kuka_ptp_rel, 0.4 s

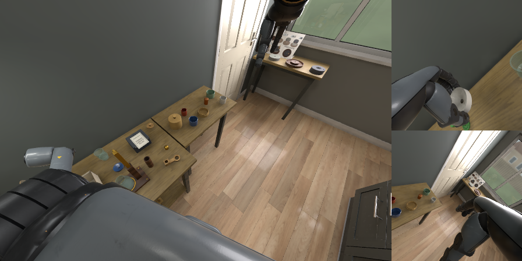R joints 103 45 -63 76 -105 89 -128, 606 4 1407, 0 0 -100, 100 0 0, 96, tips 17 -13 122, 29 106 123, 6 107 125, -18 107 121. L joints -23 29 45 78 10 -51 22, 130 802 920, -21 11 -97, -37 -93 -2, 48, tips 17 -10 124, 26 -76 125, 6 -73 124, -13 -42 57. Torso joints 829. Base. Head 22 51. Camera 120 29 1578, 58 23 -78, 37 -93 0

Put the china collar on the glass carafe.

R: PTP_REL {A1 -0.06, A2 0.10, A3 0.00, A4 0.19, A5 -0.01, A6 -0.02, A7 0.08}
L: PTP_REL {A1 -10.22, A2 -7.77, A3 1.44, A4 22.51, A5 2.74, A6 -8.15, A7 -1.01}
L: GRIP(33.5)
